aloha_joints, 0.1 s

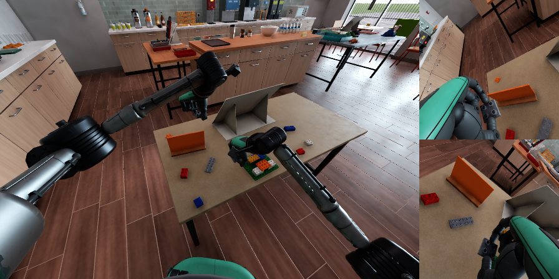R joints 30 24 -37 108 28 -77 14, 489 -49 886, 0 0 -100, 86 50 0, 15, tips 17 26 107, 18 68 108, 7 44 63, -10 42 56, -22 42 51. L joints 75 23 -63 91 32 -115 91, 559 113 1035, 0 0 -100, -70 -71 0, 16, tips 16 -25 107, 17 -67 107, 6 -45 63, -10 -43 56, -22 -42 51. Torso joints 292. Base. Head 7 40. Camera 116 10 1351, 71 9 -70, 12 -99 -1
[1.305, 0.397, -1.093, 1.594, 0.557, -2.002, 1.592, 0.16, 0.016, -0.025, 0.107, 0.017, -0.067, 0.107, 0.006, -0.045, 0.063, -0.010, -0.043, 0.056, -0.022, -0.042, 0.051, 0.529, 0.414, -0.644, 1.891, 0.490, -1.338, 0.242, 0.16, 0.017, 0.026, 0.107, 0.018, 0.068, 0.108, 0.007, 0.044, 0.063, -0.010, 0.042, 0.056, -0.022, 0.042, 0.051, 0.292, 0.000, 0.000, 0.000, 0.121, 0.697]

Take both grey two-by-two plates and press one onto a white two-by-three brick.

[1.306, 0.397, -1.094, 1.592, 0.557, -2.001, 1.591, 0.01, 0.017, -0.032, 0.104, 0.018, -0.061, 0.105, 0.006, -0.045, 0.063, -0.010, -0.043, 0.056, -0.021, -0.041, 0.051, 0.530, 0.413, -0.644, 1.890, 0.490, -1.337, 0.242, 0.00, 0.018, 0.031, 0.105, 0.018, 0.063, 0.106, 0.007, 0.044, 0.063, -0.010, 0.041, 0.056, -0.021, 0.042, 0.051, 0.292, 0.014, -0.062, 0.103, 0.120, 0.696]
